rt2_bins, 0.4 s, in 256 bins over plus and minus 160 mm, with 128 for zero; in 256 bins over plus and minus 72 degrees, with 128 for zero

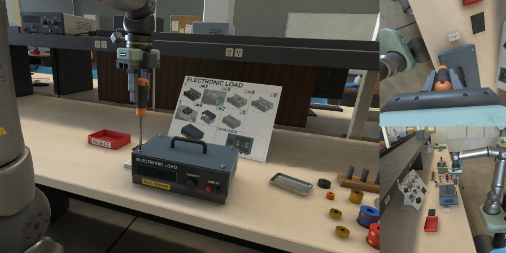R 390 -43 257, 0 0 -100, 97 -23 0, 31. Base. Camera -194 -362 388, 91 28 -30, 31 -95 6

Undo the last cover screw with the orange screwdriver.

0 126 128 128 127 128 215 205 128 128 128
